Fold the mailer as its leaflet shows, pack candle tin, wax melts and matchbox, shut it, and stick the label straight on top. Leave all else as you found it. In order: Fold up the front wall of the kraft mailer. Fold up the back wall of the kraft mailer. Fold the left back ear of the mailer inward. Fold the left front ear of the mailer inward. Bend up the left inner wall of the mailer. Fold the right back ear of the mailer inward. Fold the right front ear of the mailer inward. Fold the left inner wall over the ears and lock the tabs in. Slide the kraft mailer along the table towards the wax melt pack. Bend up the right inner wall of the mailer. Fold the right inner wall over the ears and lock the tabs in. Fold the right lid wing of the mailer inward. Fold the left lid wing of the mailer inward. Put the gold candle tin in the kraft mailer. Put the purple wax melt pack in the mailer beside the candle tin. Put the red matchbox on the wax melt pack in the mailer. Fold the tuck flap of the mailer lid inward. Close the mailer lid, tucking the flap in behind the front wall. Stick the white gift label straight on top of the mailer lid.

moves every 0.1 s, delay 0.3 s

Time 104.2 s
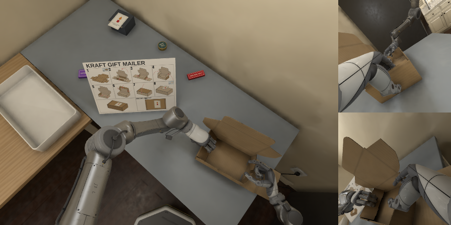C569 R588738272413511548549512586026t514522632i519580636m507548568r489547560e603709143 L540745299534592479422540548033t515473634i525423635m506424635r489425631e446661285

L502500498501500502500t499495499i500501500m500503499
L502501499504500506500t500486497i500505499m500505499r500502500
L502502499506500510500t501478494i499510498m500506498
L501502500507499511500t501473491i499511497m500507498r500503499
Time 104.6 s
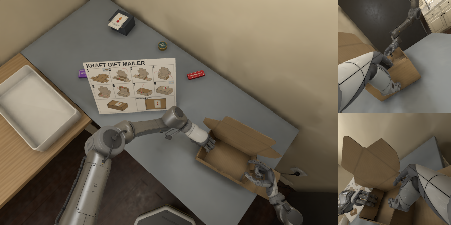C569 R588738272413511548549512586026t514522632i519580636m507548567r489547560e603709143 L539745299534592480421540548027t515470633i524426634m507427635r489427631e446661285

L501501499506500509500t501473490i499512497m499509498r500503499
L500500500502500504500t501475490i499512497
L500500501500500501500t500476491m499509498r500502500
L500501501502500504500t500475490i499512496m500509497
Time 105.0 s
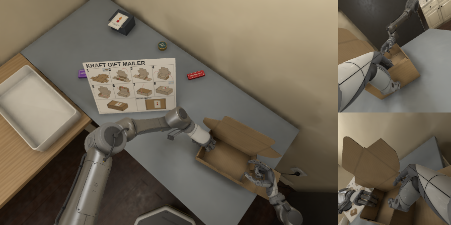C569 R588738272413511548549512586026t514522632i519580636m507548567r489547560e603709143 L539747299523596486417527550018t516465633i524431634m507431634r489429631e448656286

L500501500505500508500t500475490i499512496m500509497
L501501500505500508500t500476490i499513496m500510497r500502500
L501501500504500506500t500476490
Lt499476490
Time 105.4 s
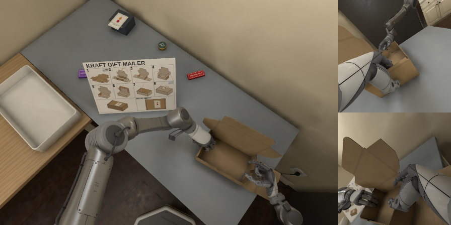C569 R588738272413511548549512586026t514522632i519580636m507548568r489547560e603709143 L539747300518598489416521551013t517462632i524433634m506433634r489431630e450653287

L500500500t499476490i499511496r500502500
Lt499475490i499512496m499508498
Lt499476490
Lt499475490m500509497r500502500
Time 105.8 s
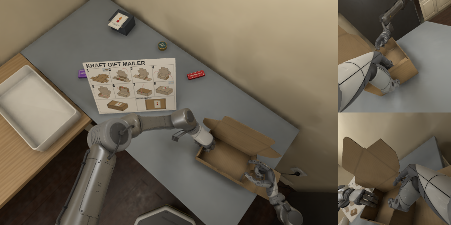C569 R588738272413511548549512586026t514522632i519580636m507549568r489547560e603709143 L538747300510599495415511552009t517460632i524436633m507435634r489433630e453649288

Lt498475489i498513495m500510496
L501501499501500502500t498475489r500502499
L501501499504500508500t498475489r500503499
L502502498508500513500t498474489m499509497
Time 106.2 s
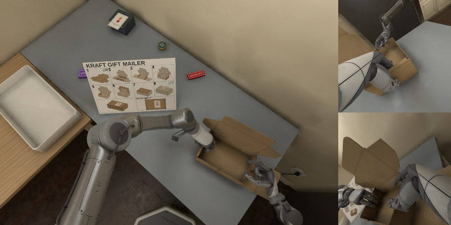C569 R588738272413511548549512586026t514522632i519580636m507548568r489547560e603709143 L538747300510599495415511552008t517460633i525436634m506436634r489434630e453648288

L503502498509500515500t498475489i498512496r500501500
L502502499508499513500t497475489r500501500
Lt497475489i499510497
L500502500502500503500t497474489r500501500
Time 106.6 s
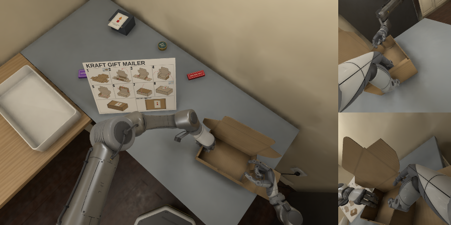C569 R588738272413511548549512586026t514522632i519580636m507548567r489547560e603709143 L538747300500600500415500552006t517460633i524438633m507437634r489436630e458643288

Lt497474489
Lt497474488i498510496m500507498r500501500
Lt496474488
Lt496474489r500501500
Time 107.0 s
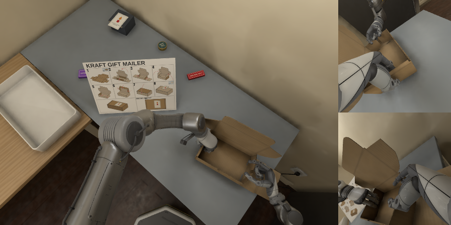C569 R588738272413511548549512586026t514522632i519580636m507549568r489547560e603709143 L538748300488599507415486551004t517459633i525439633m506439633r489437630e465637288

R498505498t498497500i498505500 Lt496474488r500501500
R498502498t498494501i498508500m500500502r500498503 Lt496474488
R497495498499500500500t498487502i497513500m500499513r500496511 Lt495474488r500501500
R492483498499500496500t497484500i497515498m500499514e521484493 Lt495474488r500502500
R487473498498500492500i497513498m499500512e536470493 Lt495474488
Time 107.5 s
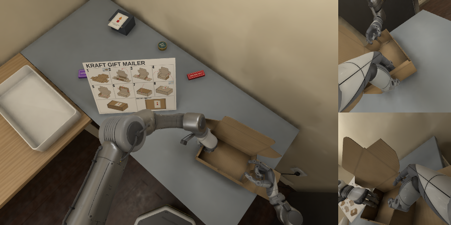C569 R588738272413511548549512586027t514522632i519581636m507549568r489547560e603709143 L538747300488599507415486551004t517459633i524439633m507439634r489438630e466637287

R483477498498499489500t500497499i499504498m499500503e537466498 Lt494474488
R481486499498498487500t500501500i500499500m500500499e517483501 Lt494474488r500502499
R479491501499498487500e489511499 Lt494474488r500503499
R478492501499498486500e473525498 Lt494474488
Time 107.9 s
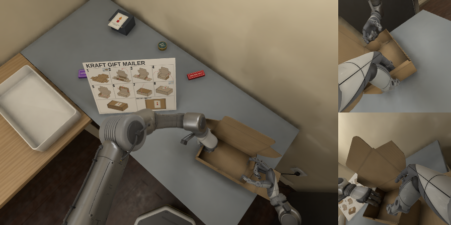C569 R585732272414519547550510586049t511506633i516596634m507547582r489543571e611702140 L539747300488599507415486551004t517459633i524439633m507439634r489439630e466637288

R474493502498498481500i500499500e466530503 Lt493474488m500506498
R468493504496497474500 Lt493474488
R463493505495497471500 Lt493474488
R461493506496497470500 Lt493474488i499509497
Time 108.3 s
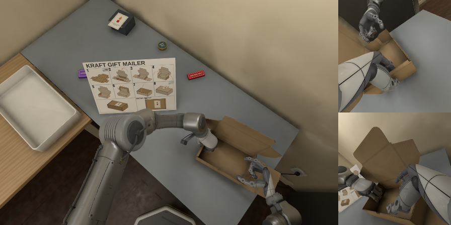C569 R577729272418537544548502588046t512508633i516594634m507547581r489543571e611703139 L539747300488599507415486551004t517459633i524440633m507439634r489439630e466637288

R460494505496497469500 Lt492474488
R460494505496497469500 Lt492474488
R460494505496497469500 Lt492474488r500503499
R460494505495496470500 Lt491474488
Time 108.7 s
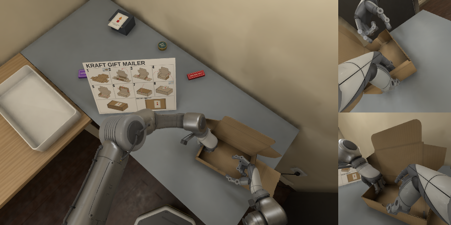C569 R563728273439570538542489590046t512508633i516594634m507547581r489543571e597713144 L539747300488599507415486551004t517459633i524440633m507439634r489439630e466637288

R460495505495496470500 Lt491474488
R460496505495496470500 Lt491474488
R462502506496497474500 Lt491474488
R466508508497498481500e480497532 Lt491474488
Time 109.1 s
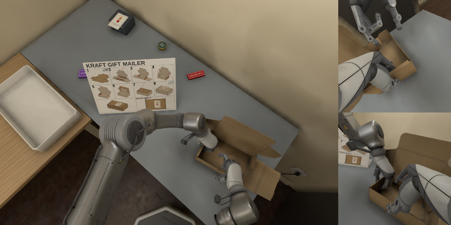C569 R550727275468589531533479592046t512508633i516594634m507547581r489543571e587717157 L539747300488599507415486551004t517459633i524440633m507439634r489439630e466637288

R473514509498499489500e489495524 Lt491474488r500504498
R479517509e493496516 Lt491474488
R488517506e496499506 Lt491474488
R495515502 Lt491474488
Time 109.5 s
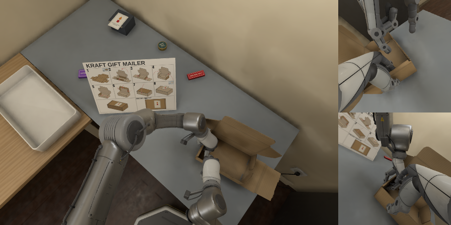C569 R535728278504597526520474595046t512508633i516594634m507547581r489543571e578716172 L539747300488599507415486551004t517459633i524439633m507439634r489439630e466637288

R500512499 Lt491474488m499505498
R502511498 Lt491474488
R502511498 Lt491474488
R502512498 Lt491474488
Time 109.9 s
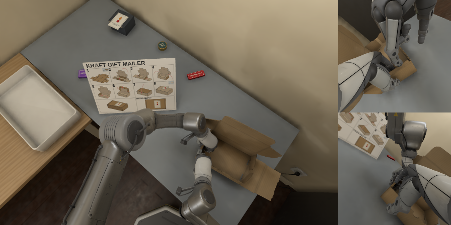C569 R530734280505597525519474595046t512508633i516594634m507547581r489543571e575715176 L539747300488599507415486551004t517459633i524439633m507439634r489439630e466637288

R503515499 L499504500t491474488m500507498
R504518499i501497501 L499505500t491474488
R505521499 L499505500t491474488
R505523500i501495502 L499506500t491474488i499510496
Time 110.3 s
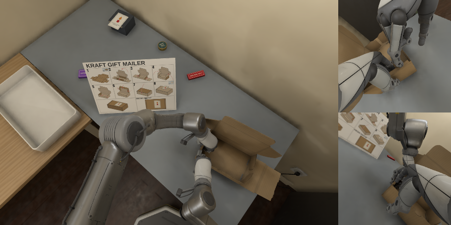C569 R530737279505596528519472594047t512508633i516596633m507547581r489543571e575716174 L539747300488599507415486551004t517459633i524439633m506439634r489439630e466637287

R505522501i501493502 Lt491474489
Ri501488502 Lt491474489
R504512501i501482503 Lt491474489
R503505502i501480503 Lt491474488
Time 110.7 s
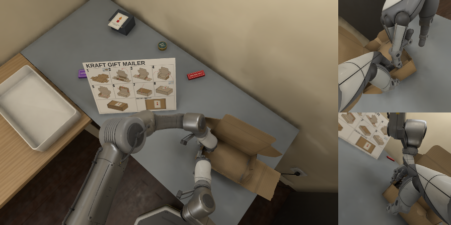C569 R531739279506595531518469593051t512508633i516604633m507547581r489543571e575717171 L538748300488599508415486551004t517459633i525439634m507438635r489439630e466638287

R501498503i501477502 Lt491474488
R500493502i501477501e501495513 L499503500t493478491i498509497m499506498
R499488500i501479500 L499501499t496491497i499504499m500503499r500502499
R499483499i501484499 L499499499t500501500i500500499m501500500r500499500
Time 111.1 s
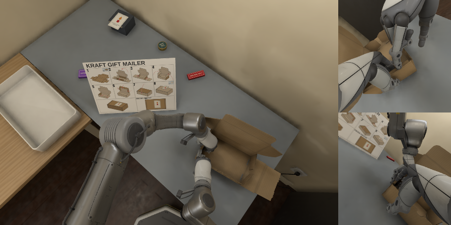C569 R531739280506595530518469593050t512508633i516602634m507547581r489543571e575717172 L539748300488599507415486551004t517459633i525439634m507439635r489439630e466638287

R499480499 L499497499i500499500m500499500
R499480499i499509500 L499495499r500499500
R499485498i499513500 L500494499t500500499i500499500m500499500r500499500
Ri499512500 L500494499t500502500i500498500m500498500r500498500
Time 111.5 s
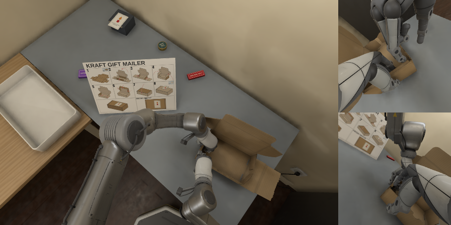C569 R531734280505596526519473595039t512508633i517580635m507547581r489543571e575716175 L539748300488599507415486551006t517460633i525438634m507438635r489438630e466637288

Ri500506500 Lt499506500i501493500m500492499r500493500
Lt498511501i500489501m500489500r500489501
Lm500491500
Lt499506501r500494501
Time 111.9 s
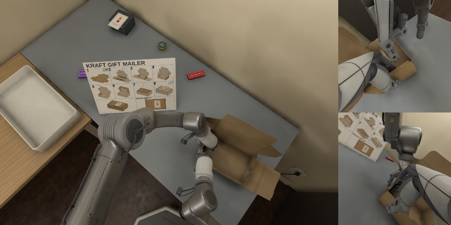C569 R530729280505597525519474595045t512508633i516592634m507547581r489543571e575715177 L538746300488599507415486551011t516463633i525436634m507435635r489436630e465635288

Lm499499500
Lr500499500
hold
R501500498 L499498498
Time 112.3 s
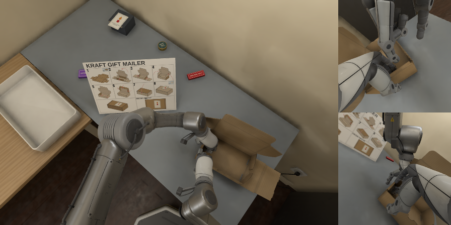C569 R530729280505597525519474595046t512508633i516593635m507547581r489543571e575715178 L538746300488599507415486551031t515473634i525426635m507425635r489426631e465635288

hold
R501499498
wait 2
R508499493t500497501i500503501 Lt500497500i500501500m500502500r500503500
R516497486t499494501i500507501 Lt501495500i500503500m500504500r500505500
